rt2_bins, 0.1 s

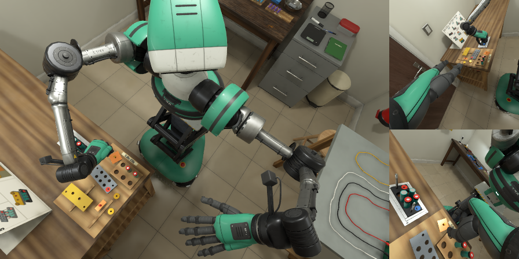R 432 -72 986, 0 -1 -100, -89 -46 1, 13, tips 15 27 124, 15 67 126, 7 43 74, -10 40 66, -21 39 59. L 342 387 1222, -17 -9 -98, -79 61 8, 49, tips 69 -87 87, 34 -146 93, 6 -157 98, -23 -147 95, -49 -123 82. Base. Camera 439 268 1798, -39 -15 -91, -62 77 14

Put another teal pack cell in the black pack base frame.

0 122 145 127 128 127 118 220 128 128 128 128 128 128 128 128 128 128 128 128 128 128 128 128 128 128 128 128 128 124 128 128 128 128 128 128 128 128 128 128 128 128 128 128 128 128 128 128
